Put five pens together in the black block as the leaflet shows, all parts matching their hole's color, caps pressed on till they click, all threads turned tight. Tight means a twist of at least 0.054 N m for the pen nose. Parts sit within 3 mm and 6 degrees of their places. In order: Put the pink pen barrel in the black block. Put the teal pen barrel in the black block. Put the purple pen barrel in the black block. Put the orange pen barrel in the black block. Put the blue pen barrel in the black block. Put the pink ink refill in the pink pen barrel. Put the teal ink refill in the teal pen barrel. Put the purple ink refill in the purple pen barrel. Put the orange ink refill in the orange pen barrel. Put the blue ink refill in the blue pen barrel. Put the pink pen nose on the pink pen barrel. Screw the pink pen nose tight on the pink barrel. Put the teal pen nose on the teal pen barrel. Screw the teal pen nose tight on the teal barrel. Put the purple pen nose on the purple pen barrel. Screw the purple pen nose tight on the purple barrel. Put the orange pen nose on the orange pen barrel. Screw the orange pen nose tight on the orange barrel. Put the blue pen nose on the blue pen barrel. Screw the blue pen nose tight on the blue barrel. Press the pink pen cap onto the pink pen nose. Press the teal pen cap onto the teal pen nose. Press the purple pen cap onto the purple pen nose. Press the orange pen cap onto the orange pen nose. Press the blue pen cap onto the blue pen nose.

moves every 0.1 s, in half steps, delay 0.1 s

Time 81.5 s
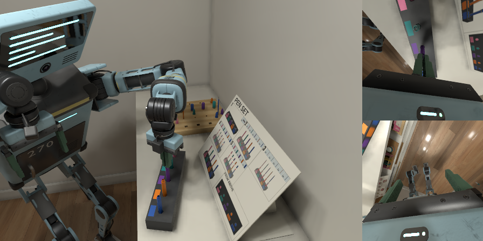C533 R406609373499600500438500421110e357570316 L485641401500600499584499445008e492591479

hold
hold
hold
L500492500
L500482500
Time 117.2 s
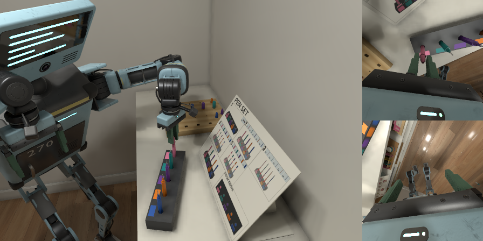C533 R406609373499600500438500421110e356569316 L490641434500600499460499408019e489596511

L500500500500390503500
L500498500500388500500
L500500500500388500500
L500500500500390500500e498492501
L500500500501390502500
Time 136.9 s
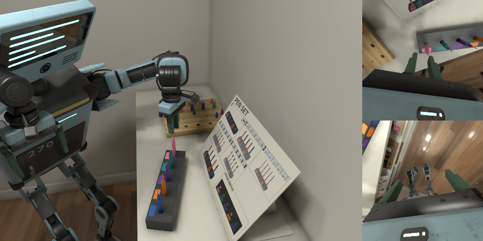C533 R406609373499600500438500421110e357570316 L492630440500600498457499410028e487593516

L519514565501466502500
L519516569501464502500
L519516569500464500500
L519516569500464500500
L521516571502464499500
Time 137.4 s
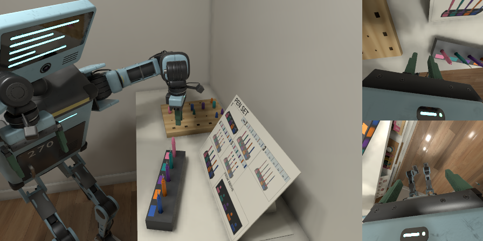C533 R406609373499600500438500421110e356570316 L497634459500600498490498401028e479598533

L521514571502466499500
L519514569500466500500
L519516569500464500500
L519516569500464500500
L519516569501464502500
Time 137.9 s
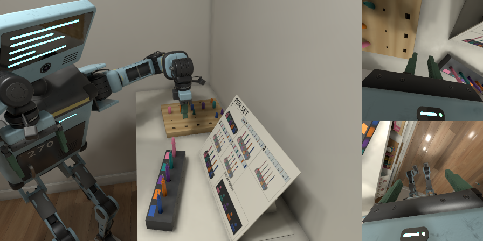C533 R406609373499600500438500421110e356570316 L502639479501600498523498403028e468603546

L519514569501464502500
L519514569502466499500
L519516569502466499500
Re499500498 L521516571500464500500e465516527
L521516571500464500500
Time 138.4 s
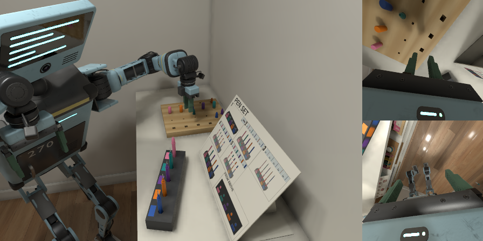C533 R406609373499600500438500421110e357570316 L507643498500600499554499416028e458606555

L521516568500464500500
L519516569502466499500
L520514567502466499500
L515516556500468500500
L511520541500474500500
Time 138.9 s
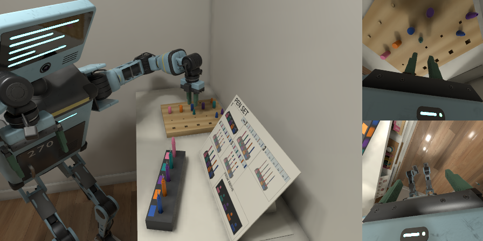C533 R406609373499600500438500421110e357570316 L512647516501600499579499438028e450608560

L508530526502486499500
L504534517e490510502
L501522509500500500500
L501508502
hold
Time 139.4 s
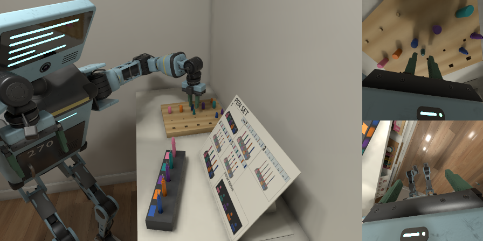C533 R406609373499600500438500421110e357569316 L514653520501600499582499443028e448610560

hold
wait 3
L500498497
hold
L500500500
hold
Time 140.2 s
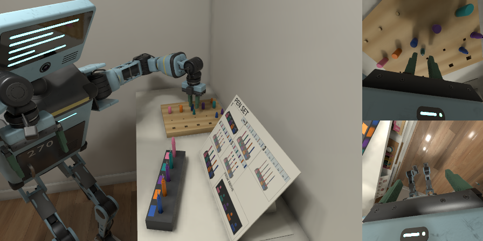C533 R406609373499600500438500421110e357569316 L514653520501600499582499443028e448610560

hold
L501518502
L501536502
L501540502
L500534500
L500520500
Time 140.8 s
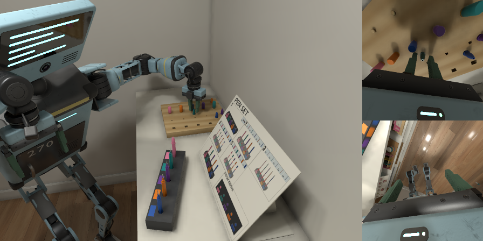C533 R406609373499600500438500421110e357569316 L514661520501600500582499443028e448609561

hold
hold
L500500500500500500472
hold
hold
hold
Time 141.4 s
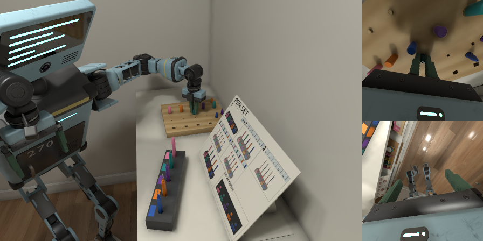C533 R406609373499600500438500421110e357569316 L514662520501600499582499443012e448609561

hold
hold
L500488500
L499474498
L496458483500498500500
L490448465500492500500
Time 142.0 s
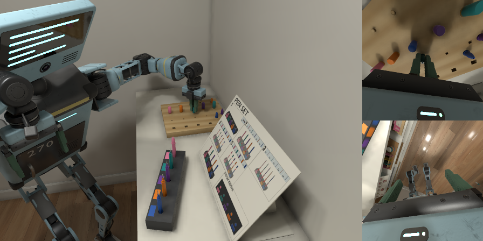C533 R406609373499600500438500421110e357569316 L513657519501600499583499444012e448609560

L485454440500482500500
L480468419501474502500e534498479
L476476407501472502500
L476474402500472500500
L473474402500470500500
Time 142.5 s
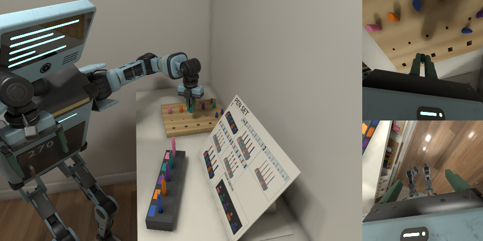C533 R406609373499600500438500421110e357570316 L508647497501600500593499463012e458607554

L473474402498470501500
L476474402498472501500
L476474402500472500500
L474476401500470500500
L474476401498470501500e551474433
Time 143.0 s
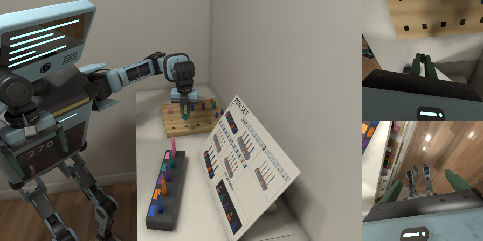C533 R406609373499600500438500421110e357570316 L501640470501600500600499490012e474602540

L476474402498470501500e548468430
L476472402500470500500
L474474404500472500500
L474474404499472498500
L476476402499470498500
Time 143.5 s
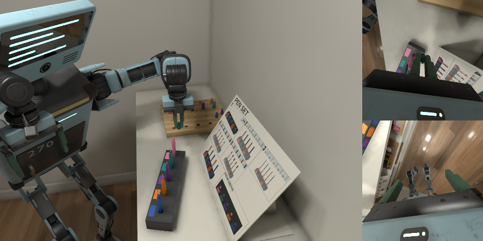C533 R406609373499600500438500421110e357570316 L494633443500600500598500518012e486594518

L476476402500470500500e524468412
L476476410498470501500e515464416
L478482420498472501500e509472423
L485500440499482498500e507492441
L491520462499492498500e505502465
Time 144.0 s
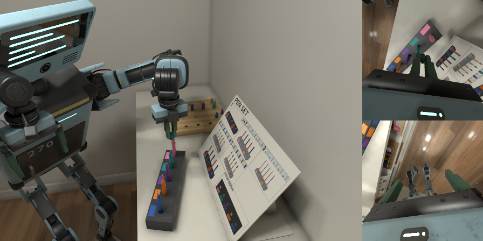C533 R406609373499600500438500421110e357570316 L488628420500600500591500541012e491587496

L496522481e503506483
L498514494
hold
hold
hold
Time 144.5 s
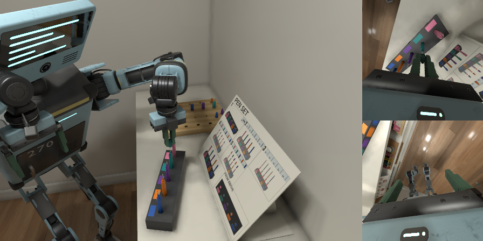C533 R406609373499600500438500421110e357570316 L488632418500600499590500543012e491588495

L500510503
L500520503
L498528501
L500530500
L500526500
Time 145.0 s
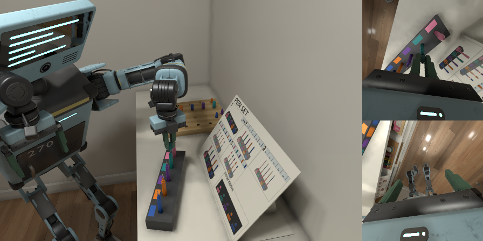C533 R406609373499600500438500421110e357570316 L488637418500600499590500543012e492590495

L500518500
L500512500
L500510500
hold
hold
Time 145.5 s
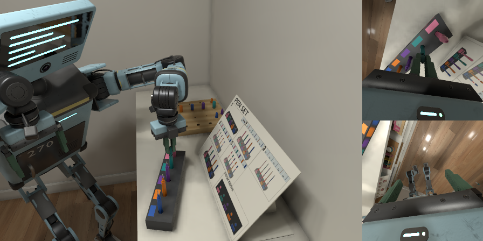C533 R406609373499600500438500421110e357570316 L488640418500600499591500542012e492592495

hold
L500502500500544500500
L500502500500586500500
L500502500500600500500e500504497
L500502500500602500500
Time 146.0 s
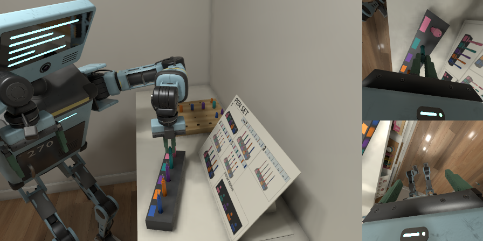C533 R406609373499600500438500421110e357570316 L488640418500600499600500493012e492593495

L500502500500602500500
L500502500500602500500e500504497
L500502500500602500500
L500502500500602500500
L500502500500602500500
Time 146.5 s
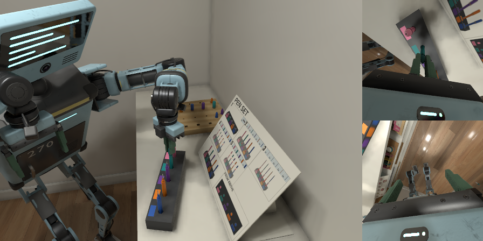C533 R406609373499600500438500421110e357570316 L488640418500600499551499414012e492595495

L500502500500602500500e500504500
L500502500500602500500
L500502500500602500500
L500502500500602500500e500504497
L500502500500602500500
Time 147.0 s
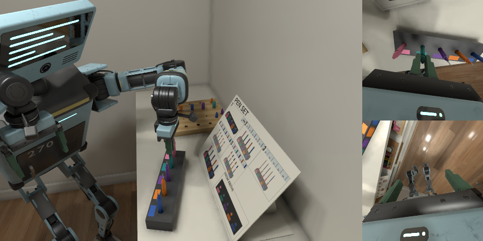C533 R406609373499600500438500421110e357570316 L488640418500600499458499409012e493596495

L500502500500602500500
L500502500500602500500
L500502500500602500500e500502497
L500502500500588500510
L500502500500514500507
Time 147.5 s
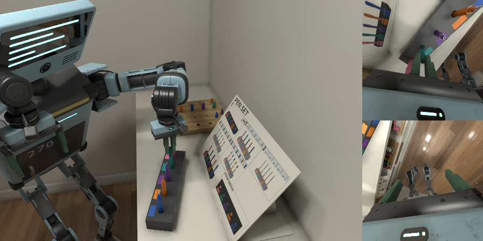C533 R406609373499600500438500422110e357570316 L488641418500600499402500478021e493598495

L500500500500434500500
L500500500502398499500e500488503
L500500500502390499500
L500498500500390500500
L500500500500392500500
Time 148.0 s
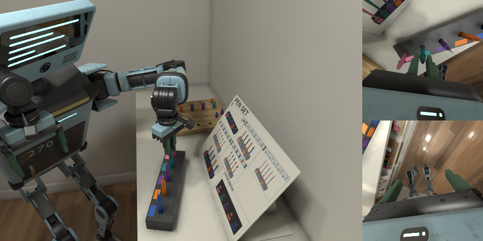C533 R406609373499600500438500421110e357570316 L488641418500600499451500413019e493596495

L500500500500392500500e500494503
L500500500500392500500
L500500500500390500500
Re498500501 L500500500500390500500e500492503
L500500500500392500500
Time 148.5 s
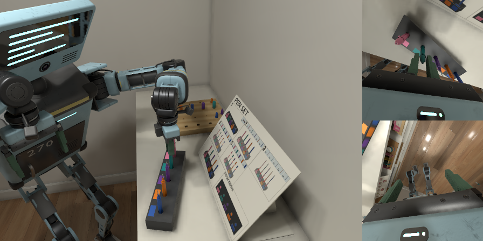C533 R406609373499600500438500421110e356569316 L488641418500600499550500413019e492595495

L500498500500392500500
L500498500500392500500e498488504
L500500500500392500500
L500500500500392500500
R500500500 L500500500500390500500
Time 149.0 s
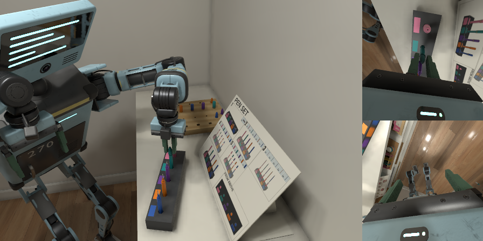C533 R406609373499600500438500421110e356569316 L488641418500600499600500497019e492593495

L500500500500390500500e498490501
L500500500500392500500
L500500500500392500500
L500502500500390500500
L500500500502390499500e498490501
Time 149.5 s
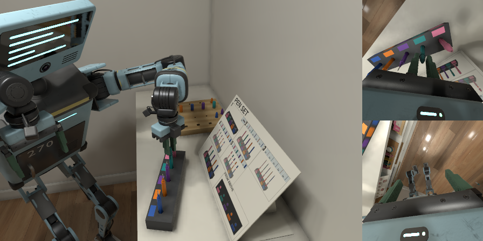C533 R406609373499600500438500421110e356569316 L488641418500600499554501584019e492592495

L500500500500392500500
L500498500500392500500
L501500502501392502500e497486500
L500500500501392502500
L500500500500390500500
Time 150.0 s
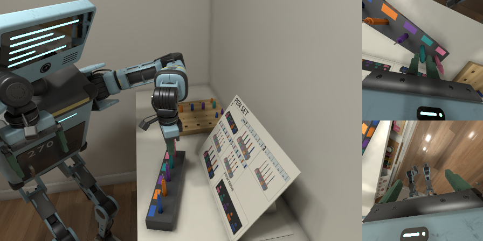C533 R406609373499600500438500421110e356569316 L488641418500600499456501590019e491588496

L500500500500390500500
L500500500500400500500
L500500500500438500500
L500500500500478500500
hold
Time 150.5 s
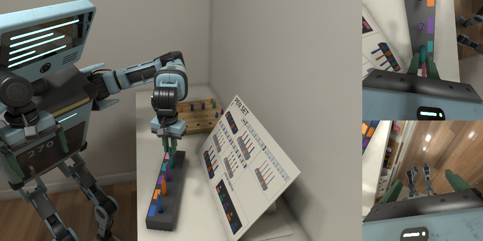C533 R406609373499600500438500421110e356569316 L488641418500600499409501540019e491588496

hold
L500500500500546500481e499494498
L500500500500592500500
L500500500500608500500
L500500500500608500500
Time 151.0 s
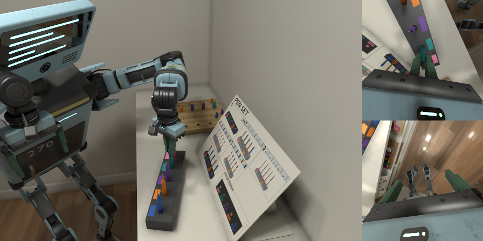C533 R406609373499600500438500421110e356569316 L488641418500600499443501582012e491589496

L500500500500608500500
L500500500500608500500e500502497
L500500500500608500500
L498500501500610500500
L498500501500610500500
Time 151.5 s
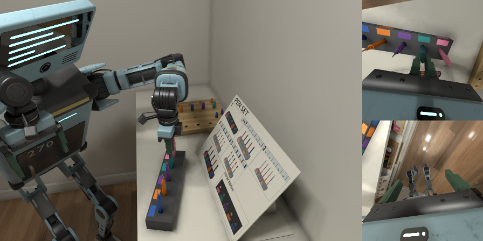C533 R406609373499600500438500421110e356569316 L488641418500600499540501592012e492591495

L500500500500610500500e501506502
L500500500500608500500
L500500500500608500500
L500500500500608500500e501506502
L501500502500610500500
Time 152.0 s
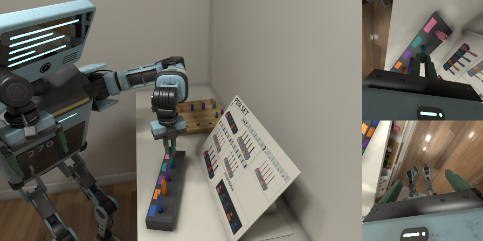C533 R406609373499600500438500421110e356569316 L488641418500600499599500513012e492593495

L501500502500610500500
L500502500500608500500e500504497
L500502500500608500500
L500500500500608500500
L501500502499610498500e500504500
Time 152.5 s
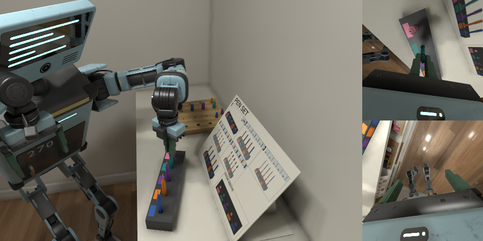C533 R406609373499600500438500421110e356569316 L488641418500600499562500422012e492595495

L500500500499610498500
L500500500500608500500
L500500500500608500500
L500500500500608500500e501502502
L500500500500610500500
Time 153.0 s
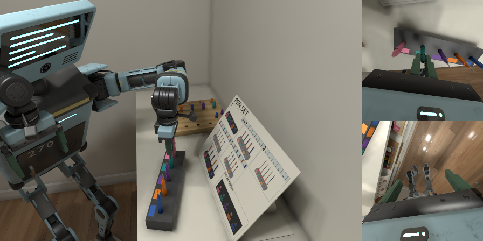C533 R406609373499600500438500421110e356569316 L488641418500600499465499406012e493597495

L500500500500610500500
L500500500500608500500e500504497
L500500500500608500500
L500500500500594500510
L500500500500518500507
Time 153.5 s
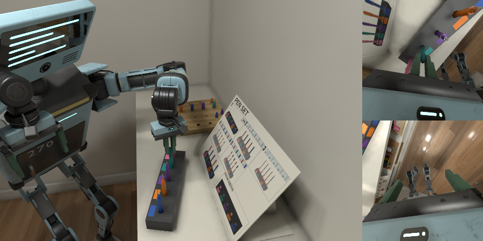C533 R406609373499600500438500421110e356569316 L488641418500600499403500478020e493598494

L500502500500436500500e500492503
L500500500500398500500
L500500500500390500500
L500500500500392500500
L500500500500392500500e500492500
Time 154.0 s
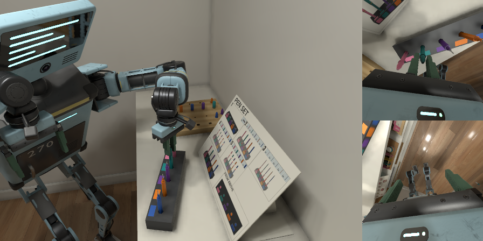C533 R406609373499600500438500421110e356569316 L488641418500600499451499413019e493597495

L500500500500390500500
L500500500500390500500
L500500500500392500500e497488502
L500500500500392500500
L500500500500390500500
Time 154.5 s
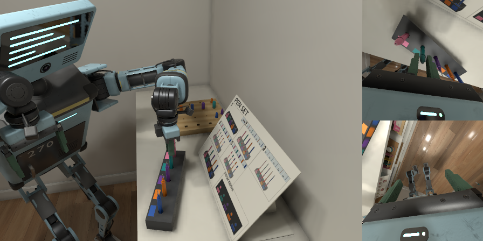C533 R406609373499600500438500421110e356569316 L488641418500600499549499413019e492595495

L500500500500392500500
L500500500500392500500
L500500500500390500500e498490501
L500500500500390500500
L500498500500392500500
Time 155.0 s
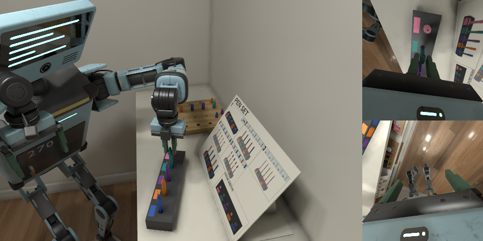C533 R406609373499600500438500421110e356569316 L488641418500600499600500498019e492593495

L500500500500392500500e498490501
L500500500500392500500
L500500500500392500500
L500500500500392500500
L500500500500390500500e498492501
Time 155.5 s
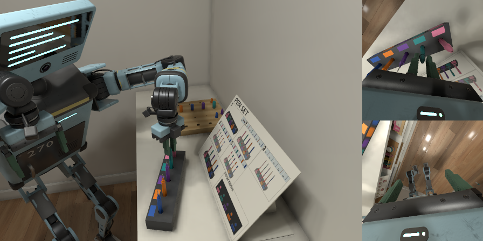C533 R406609373499600500438500421110e356569316 L488641418500600499554501584019e492592495

L500500500500392500500
L500500500500392500500e498488497
L500500500501390502500
L500500500500390500500
L500500500500392500500e498490504
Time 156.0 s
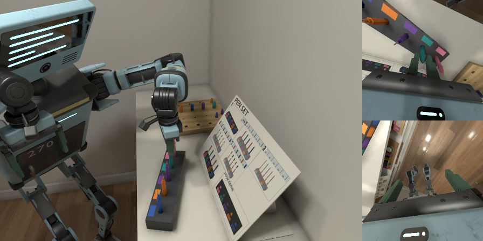C533 R406609373499600500438500421110e356569316 L488641418500600499455501589019e491589495

L500500500500392500500
L500500500500398500500
L500500500500436500500
hold
hold
